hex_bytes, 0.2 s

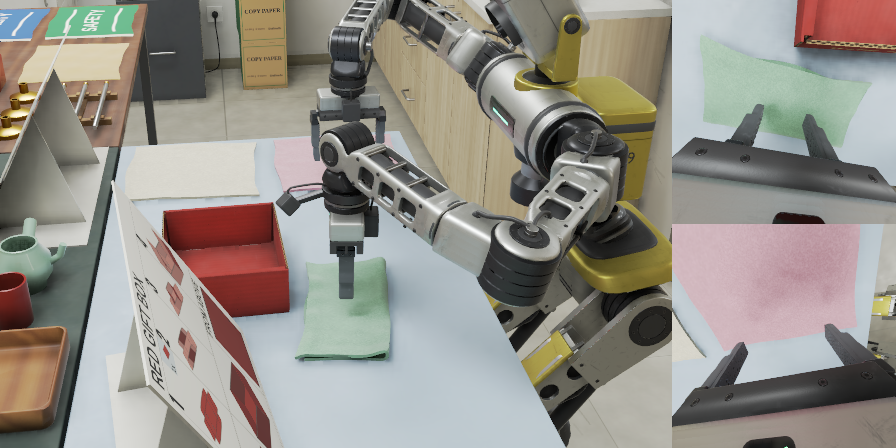R 19 673 1534, 0 100 0, 99 0 15, 108. L 12 683 1095, 0 100 0, 1 0 100, 55. Base. Camera 739, 0 48 88, 100 1 0

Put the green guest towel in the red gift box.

80080080080080080004B80A7F68A68008008007ED800800800
